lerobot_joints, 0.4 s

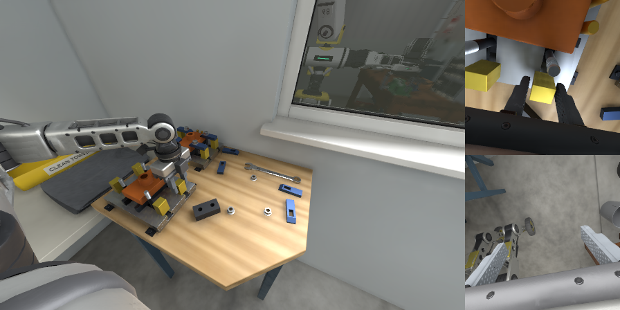R joints 117 101 -94 125 -81 111 -150, 269 -419 206, 0 0 -100, -7 -100 0, 110. L joints 73 80 -82 119 83 -84 130, 355 345 64, 0 0 -100, 100 1 0, 38. Torso joints 431. Base. Camera 118 37 457, 71 34 -61, 43 -90 0
{"right_j1.pos": 116.9, "right_j2.pos": 100.6, "right_j3.pos": -94.0, "right_j4.pos": 124.6, "right_j5.pos": -80.8, "right_j6.pos": 110.9, "right_j7.pos": -149.9, "right_grip.pos": 100, "left_j1.pos": 73.1, "left_j2.pos": 79.7, "left_j3.pos": -82.1, "left_j4.pos": 118.7, "left_j5.pos": 83.3, "left_j6.pos": -83.7, "left_j7.pos": 129.7, "left_grip.pos": 35, "t1.pos": 430.7, "forward.pos": 0.0, "left.pos": 0.0, "turn_left.pos": 0.0}

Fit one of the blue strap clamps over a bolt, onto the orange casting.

{"right_j1.pos": 116.9, "right_j2.pos": 100.7, "right_j3.pos": -94.0, "right_j4.pos": 124.6, "right_j5.pos": -80.8, "right_j6.pos": 111.0, "right_j7.pos": -149.9, "right_grip.pos": 100, "left_j1.pos": 74.5, "left_j2.pos": 80.0, "left_j3.pos": -80.7, "left_j4.pos": 119.2, "left_j5.pos": 84.9, "left_j6.pos": -85.9, "left_j7.pos": 129.6, "left_grip.pos": 38, "t1.pos": 430.8, "forward.pos": -0.2, "left.pos": 0.0, "turn_left.pos": 0.0}
